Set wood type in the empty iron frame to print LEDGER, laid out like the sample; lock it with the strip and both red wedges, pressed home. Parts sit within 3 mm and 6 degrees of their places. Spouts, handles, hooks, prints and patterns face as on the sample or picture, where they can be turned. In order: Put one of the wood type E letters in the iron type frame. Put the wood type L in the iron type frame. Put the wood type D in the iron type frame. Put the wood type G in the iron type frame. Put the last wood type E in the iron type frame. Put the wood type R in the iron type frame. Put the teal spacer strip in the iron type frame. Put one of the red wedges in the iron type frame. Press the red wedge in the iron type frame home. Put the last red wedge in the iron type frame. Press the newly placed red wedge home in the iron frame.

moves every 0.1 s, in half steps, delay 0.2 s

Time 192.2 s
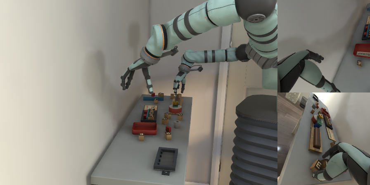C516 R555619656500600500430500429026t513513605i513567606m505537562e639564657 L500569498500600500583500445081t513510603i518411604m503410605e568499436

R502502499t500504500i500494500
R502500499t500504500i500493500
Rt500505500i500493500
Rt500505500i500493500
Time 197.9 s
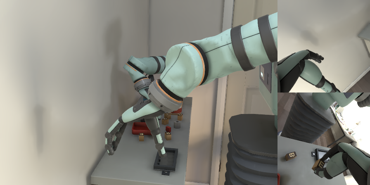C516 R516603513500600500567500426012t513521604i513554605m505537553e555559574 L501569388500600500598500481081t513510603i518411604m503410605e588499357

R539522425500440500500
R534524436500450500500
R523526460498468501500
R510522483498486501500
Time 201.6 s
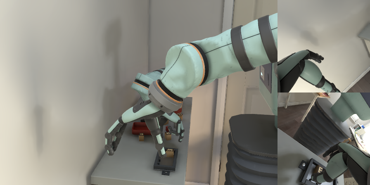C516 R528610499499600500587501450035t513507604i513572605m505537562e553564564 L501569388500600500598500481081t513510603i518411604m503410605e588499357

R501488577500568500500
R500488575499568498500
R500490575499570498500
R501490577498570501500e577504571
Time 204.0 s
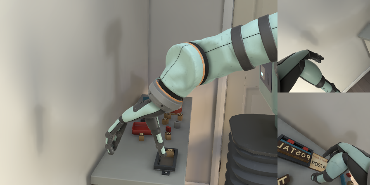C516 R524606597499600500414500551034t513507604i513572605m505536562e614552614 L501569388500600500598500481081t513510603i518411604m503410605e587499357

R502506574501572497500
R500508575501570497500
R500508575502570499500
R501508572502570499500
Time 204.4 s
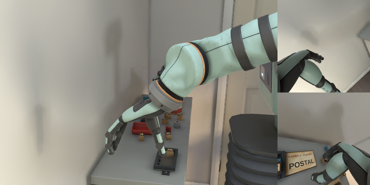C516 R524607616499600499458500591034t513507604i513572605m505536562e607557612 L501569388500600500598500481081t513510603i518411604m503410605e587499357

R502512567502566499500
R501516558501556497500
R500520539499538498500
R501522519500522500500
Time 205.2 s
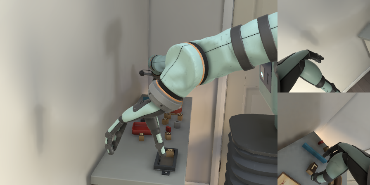C516 R523614634499600500515500599034t513507604i513572605m505537562e595563606 L501569389500600500598500481081t513510603i518411604m503410605e588499357

hold
hold
R501498497
hold
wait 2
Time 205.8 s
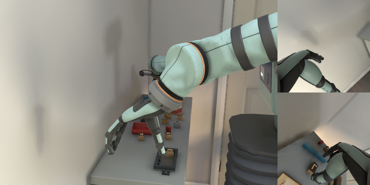C516 R523614634500600500516500599034t513507604i513572605m505537562e594563606 L501569388500600500598500481081t513510603i518411604m503410605e587499357

R503506498t500505500i500495500
R502516496
R501522497t500505500i500495500
R502522499t500504500i500495500
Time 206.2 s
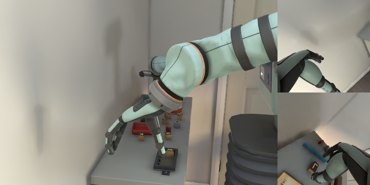C516 R523616633500600500515500599029t513510604i513568605m505537562e594564606 L501569388500600500598500481081t513510603i518411604m503410605e587499357

R503518501t500504500i500495500
R502514499t500504500i500495500
R502508499t500504500i500495500
R502502499t500504500i500495500
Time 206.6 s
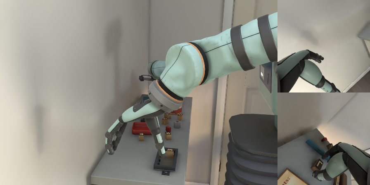C516 R523620633500600500516500599023t513514604i513563605m505536562e594565605 L501569388500600500598500481081t513510603i518411604m503410605e587499357

Rt500504500i500495500
Rt499504500i500495500
Rt499504500i500495500
Rt499504500i500495500
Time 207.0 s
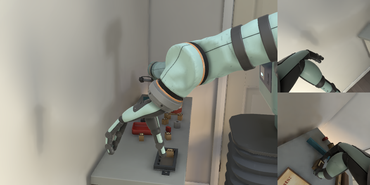C516 R523621633500600500515500599016t513519604i513557605m505536562e594566605 L501569388500600500598500481081t513510603i518411604m503410605e587499357

Rt501504499i501495499
Rt501509498i501491497m500500498
R503496501t502514496i502487495m500500497
R503484501
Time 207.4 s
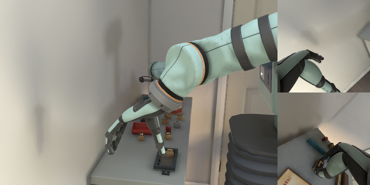C516 R523621633500600500515500599013t513520604i513554606m506537562e594566605 L501569388500600500598500481081t513510603i518411604m503410605e587499357

R502468499500498500500t501515496i502487496m500500497
R501448487500488500500t501514497
R502438474500476500500i502486496m500500497
R504450456500458500500
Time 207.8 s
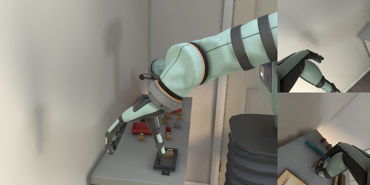C516 R523615632500600500512500599012t513521604i513554605m506537558e595564606 L501569389500600500598500481081t513510603i518411604m503410605e587499357

R504466439500442500500
R503476430500432500500m500500497
R503482426497430499500
R503486426497430499500
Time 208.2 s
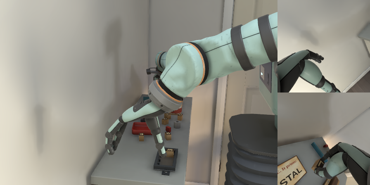C516 R523607620500600501471499596012t513521605i513554605m506537556e604559611 L501569388500600500598500481081t513510603i518411604m503410605e587499357

R503488426500428500500
R504488427500428500500m500501499
R504490427497428499500
R503492426497428499500
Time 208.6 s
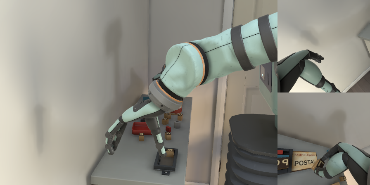C516 R524604606500600501431499573012t513521605i513554605m506537554e610556613 L501569388500600500598500481081t513510603i518411604m503410605e587499357

R503492426498428501500
R502492428498428501500
R502496428497430499500
R503496426498430501500
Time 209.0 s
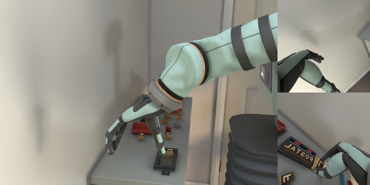C516 R525603590500600501404500527012t513521605i513554605m506538553e615552614 L501569388500600500598500481081t513510603i518411604m503410605e587499357

R503496426498428501500
R501498427500428500500
R502498428499428498500
R504498427497428499500
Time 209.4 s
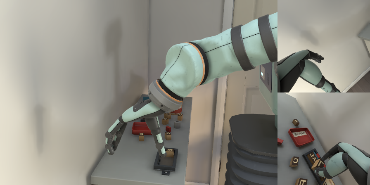C516 R526603572500600501406500467012t513521605i513554605m506538553e612552614 L501569388500600500598500481081t513510603i518411604m503410605e587499357

R503498426498428501500
R501498427498428501500
R503498426499428498500
R503500426499430498500
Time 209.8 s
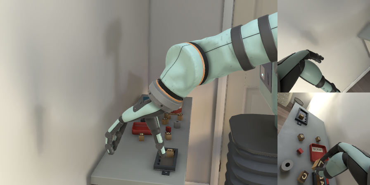C516 R526603556499600500436500423012t513521605i513554605m506538553e603556611 L501569388500600500598500481081t513510603i518411604m503410605e587499357

R501500427500430500500
R504500427500430500500
R504500427500430500500
R504502427500430500500
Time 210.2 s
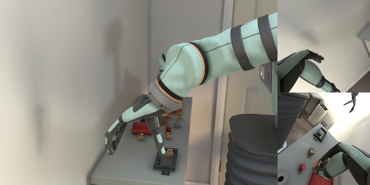C516 R527603541500600501479501402012t513521605i513554605m506538553e591560606 L501569388500600500598500481081t513510603i518411604m503410605e587499357

R504504427499430498500
R502504428499430498500
R502504428500430500500
R504504427499430503500
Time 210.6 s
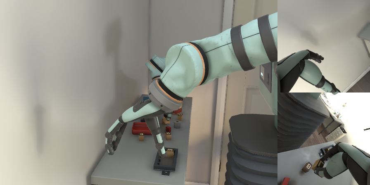C516 R528605525500600500532500405012t513521605i513554605m506538553e575563595 L501569388500600500598500481081t513510603i518411604m503410605e587499357

R505504429498432501500
R505504429500432500500
R505506429501432502500
R504510435501436502500e455498402
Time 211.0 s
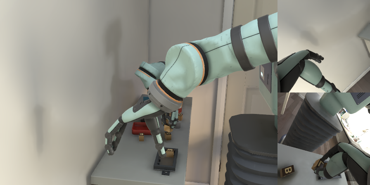C516 R528607507500600500581500441012t513521605i513554605m506538553e556562572 L501569388500600500598500481081t513510603i518411604m503410605e588499357

R503514444500444500500
R504518463500462500500
R504520481498480501500
R503512493
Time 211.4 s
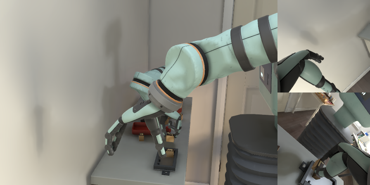C516 R529610495501600500598499478012t513521605i513554605m506538553e549562554 L501569388500600500598500481081t513510603i518411604m503410605e588499357

R503502501
R504498502501500502500
hold
hold
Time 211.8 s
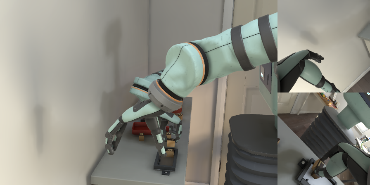C516 R529612494500600500598500482012t513521605i513554605m506538553e549563552 L501569388500600500598500481081t513510603i518411604m503410605e588499357

R501504502501500502500
R502512503
R503514501501500502500
R502512496
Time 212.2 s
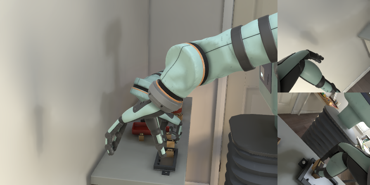C516 R529613494499600501598501482012t513521605i513554605m506538553e549563552 L501569388500600500598500481081t513510603i518411604m503410605e588499357

R502510496
R503508501
R503510501
R503512501
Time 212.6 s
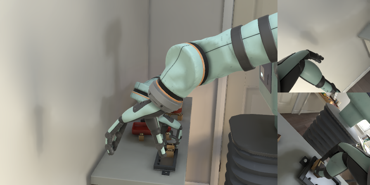C516 R529617493499600501598501482012t513521605i513554605m506538553e550565551 L501569388500600500598500481081t513510603i518411604m503410605e588499357

R504510502
R504506502
R504502502t500514496
hold
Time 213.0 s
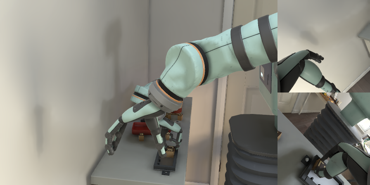C516 R529620493499600501598501482012t513521605i513554605m506538553e551567550 L501569388500600500598500481081t513510603i518411604m503410605e588499357

hold
Rt500507498i501493498
Rt501500500i500499500
Rt501499500i500501500
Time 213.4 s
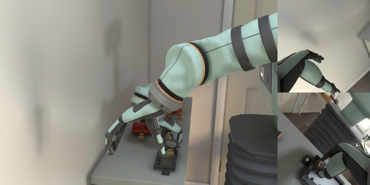C516 R529620493499600501598501482012t512521604i513554605m506538553e551567550 L501569388500600500598500481081t513510603i518411604m503410605e588499357

Rt501499500i500502500
Rt500499500i500503500
Rt500498500i500503500
R503496501t500492500i500511500m500499503
R503492501t500488500i500518500m500499506
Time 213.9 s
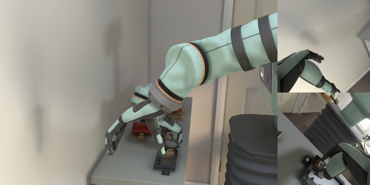C516 R529620493499600501598501482016t513518605i513556605m506538553e551567550 L501569388500600500598500481081t513510603i518411604m503410605e588499357

R503480501t500491500m500499506
R503468505500502500500i500506500m500500505
R507460522500512500500m500500504
R512458545500526500500
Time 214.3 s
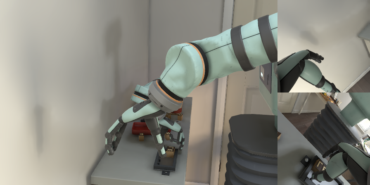C516 R530617493499600501598501482034t513508605i513573605m506536559e550565551 L501569388500600500598500481081t513510603i518411604m503410605e588499357

R519462577497544499500i500499500
R528470605497562499500
R532478618499570498500
R530482622499572498500e601502623
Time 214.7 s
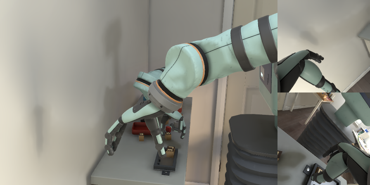C516 R532609505498600501590502457035t513507605i513572605m506536562e557564574 L501569388500600500598500481081t513510603i518411604m503410605e588499357

R529486621499572498500
R531492619499572498500
R531498619499570498500
R531500619499570498500
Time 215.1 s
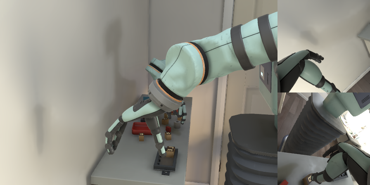C516 R537606529499600500560501420035t513507605i513572605m506536562e574563594 L501569389500600500598500481081t513510603i518411604m503410605e588499357

R530506618501570497500
R528510616502570499500
R527516610500566500500
R524520595500556500500
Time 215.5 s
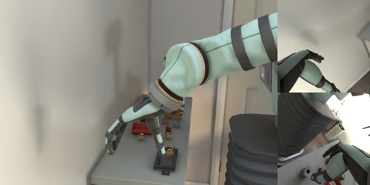C516 R543607555500600500510500400035t513507605i513572605m506536562e602557611 L501569388500600500598500481081t513510603i518411604m503410605e587499357

R516524562500536500500
R509524530502518499500
R503514512503508501500
hold
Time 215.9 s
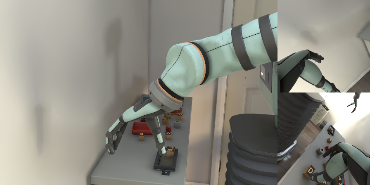C516 R547612576500600499468499405035t513507605i513572605m506536562e620550615 L501569388500600500598500481081t513510603i518411604m503410605e587499357

R503496498500500500500
hold
R502498499t500502500i500497500
R502508499t500505500i500495500
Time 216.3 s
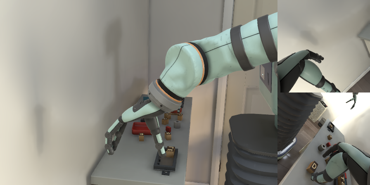C516 R547613577500600500466500406035t513507605i513572605m506536562e621550615 L501569388500600500598500481081t513510603i518411604m503410605e587499357

R503516498i500495500
R503522498t500504500i500495500
R502524499t500504500i500495500
R502520499498498501500t500504500i500495500
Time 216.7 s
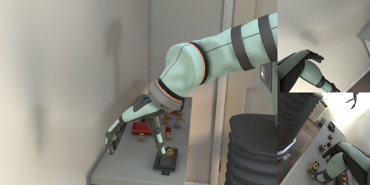C516 R547616577500600500466500406028t513511605i513567605m506536562e620552614 L501569388500600500598500481081t513510603i518411604m503410605e587499357

R502514499t500504500i500495500
R502508499500500500500t500504500i500495500
Rt499504500i500495500
R503498501t499504500i500494500
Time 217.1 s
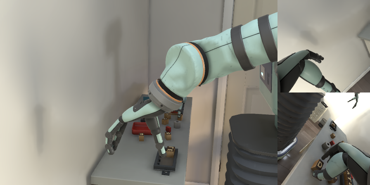C516 R547620576500600499467499406022t513515605i513561605m506536562e620555614 L501569389500600500598500481081t513510603i518411604m503410605e587499357

Rt500505500i500494500
R502498499t500505500i500494500
Rt500502499i500497499
Rt500507498i501493497m499500499
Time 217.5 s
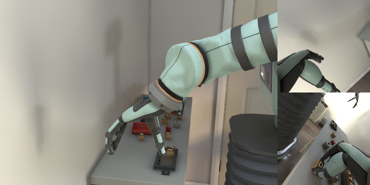C516 R547621576500600499466500406014t513519605i512555606m506536562e620555613 L501569388500600500598500481081t513510603i518411604m503410605e587499357

Rt501513497i502488496m500500497
R503494501t501514497i502487496
R503482501t501514497m500500497
R501468497500498500500m500500497
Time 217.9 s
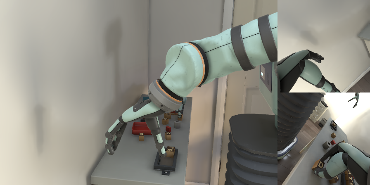C516 R547621576500600499466500406013t512520604i513553605m505537560e620555613 L501569388500600500598500481081t513510603i518411604m503410605e587499357

R499450484500492500500
R494438466500482500500m500500497
R485446432500464500500
R478462404500448500500
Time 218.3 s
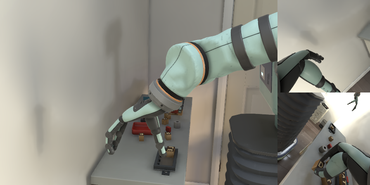C516 R547613574500600500470500404012t512520604i513553605m506537557e620552614 L501569389500600500598500481081t513510603i518411604m503410605e587499357

R473474390500442500500m500500498
R473478385498438501500
R473484383498436501500
R475488382500436500500m500501499
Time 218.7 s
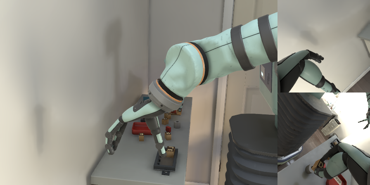C516 R542605553500600500509500400012t512520604i513553605m506537555e604556612 L501569388500600500598500481081t513510603i518411604m503410605e587499357

R475492382500438500500
R476496383500438500500
R474500384498438501500
R473504383498438501500
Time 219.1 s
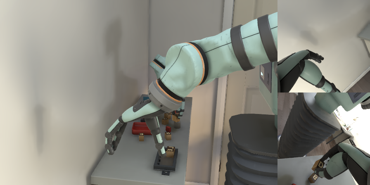C516 R537604527500600500555500417013t512520604i513553605m506538553e577562597 L501569388500600500598500481081t513510603i518411604m503410605e587499357

R474508384498438501500
R476510386498438501500
R479516395499444503500e447498359
R482520410499452503500
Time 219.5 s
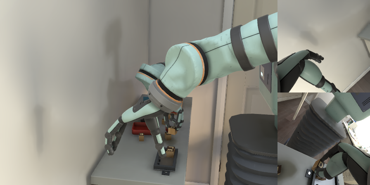C516 R530606497501600500591499458013t512520604i513553605m506538553e551561562 L501569388500600500598500481081t513510603i518411604m503410605e588499357

R489522445499470503500
R496522476498488501500
R501514494498496501500
hold
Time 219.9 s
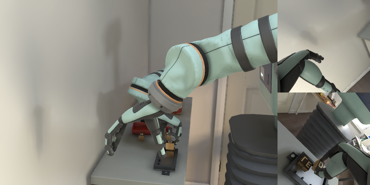C516 R528612484501600501598499481013t512520604i513553605m506538553e547562542 L501569388500600500598500481081t513510603i518411604m503410605e588499357

hold
hold
hold
hold
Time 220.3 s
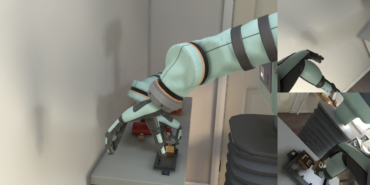C516 R528612484500600500598500482013t512520604i513553605m506538553e548562542 L501569388500600500598500481081t513510603i518411604m503410605e588499357

R502498503
R503498505
hold
hold
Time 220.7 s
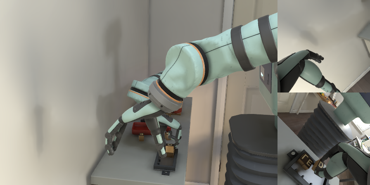C516 R528612484500600500598500482013t512520604i513553605m506538553e548562542 L501569388500600500598500481081t513510603i518411604m503410605e588499357

hold
R502504499499502503500
R502510499
R502512503501502502500
R503512505
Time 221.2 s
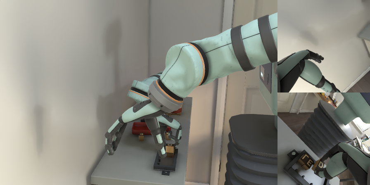C516 R527613484499600500598501481013t512520604i513553605m506538553e548563542 L501569388500600500598500481081t513510603i518411604m503410605e588499357

R502510503
R504508502
R504508502
R503510501
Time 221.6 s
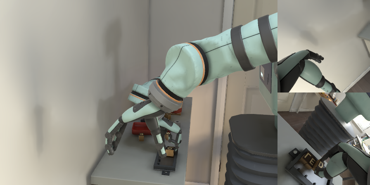C516 R527616484499600501598501480013t512520604i513553605m506538553e549564542 L501569388500600500598500481081t513510603i518411604m503410605e588499357

R504510502
R505508504
hold
hold
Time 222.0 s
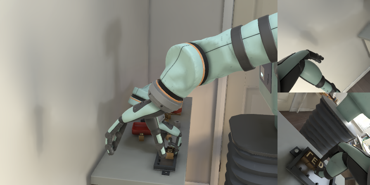C516 R528619484499600501598501480013t512520604i513553605m506538553e550566542 L501569388500600500598500481081t513510603i518411604m503410605e588499357

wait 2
Rt501507499i501494499
Rt499500500i500499500
Rt500499500i500501500
Rt500498500i500501500
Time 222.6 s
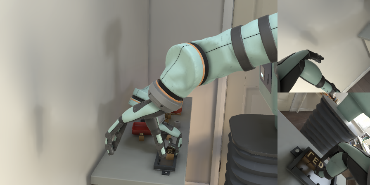C516 R528620484499600501598501480013t512520604i513554605m506538553e550567542 L501569388500600500598500481081t513510603i518411604m503410605e588499357

Rt500498500i500502500
Rt500497500i500502500
R503496501t500495500i500507500m500499503
R503490501t500498500m500500505
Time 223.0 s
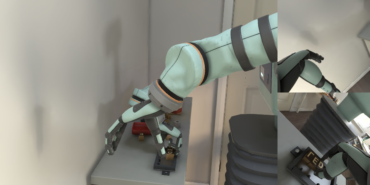C516 R528620484499600501598501480017t512517605i513556605m506538553e550567542 L501569388500600500598500481081t513510603i518411604m503410605e588499357

R504478502t501499500i500505500m500500505
R502468506500502500500m500500505
R501464523500512500500m500499504
R504462545500526500500
